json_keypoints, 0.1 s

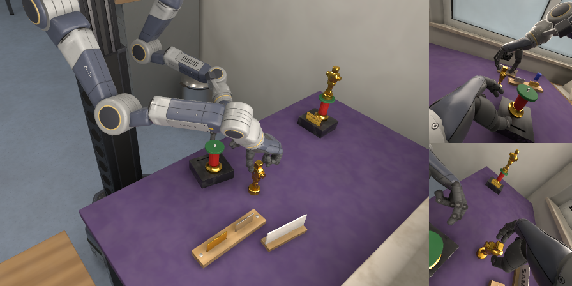R 574 37 115, -1 0 -100, 26 97 0, 38, tips 15 20 125, 23 73 125, 6 73 125, -10 40 66, -21 39 60. L 417 67 92, 24 -78 -57, -97 -22 -11, 55, tips 15 -11 125, 24 -81 126, 6 -81 125, -10 -40 66, -21 -39 60. Base. Camera 910 -579 774, -48 59 -65, 75 66 5
{"right": {"points": [574.7, 37.5, 234.8, 566.6, 9.2, 114.9, 581.6, 65.0, 114.7], "thumb": [15.0, 20.2, 124.5], "index": [23.4, 72.8, 125.5], "middle": [5.9, 73.3, 125.4], "ring": [-10.0, 40.0, 66.1], "little": [-21.1, 38.8, 59.6]}, "left": {"points": [388.5, 161.4, 160.4, 381.3, 59.3, 87.6, 453.6, 75.7, 95.6], "thumb": [15.2, -11.2, 124.7], "index": [23.5, -80.7, 125.6], "middle": [6.2, -80.9, 125.3], "ring": [-9.6, -40.3, 66.0], "little": [-21.1, -38.9, 59.6]}, "base": [0.0, 0.0, 0.000]}

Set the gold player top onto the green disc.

{"right": {"points": [574.3, 37.3, 217.0, 566.5, 9.4, 97.1, 581.3, 64.5, 96.9], "thumb": [14.9, 20.3, 124.5], "index": [23.4, 72.4, 125.5], "middle": [6.0, 73.2, 125.4], "ring": [-10.1, 40.1, 66.2], "little": [-20.9, 38.7, 59.6]}, "left": {"points": [388.7, 161.5, 160.2, 384.3, 59.9, 87.7, 451.1, 75.1, 95.2], "thumb": [15.2, -16.2, 124.7], "index": [23.5, -77.7, 125.6], "middle": [6.2, -76.9, 125.3], "ring": [-9.7, -40.3, 65.9], "little": [-20.9, -39.0, 59.2]}, "base": [0.0, -0.2, 0.000]}
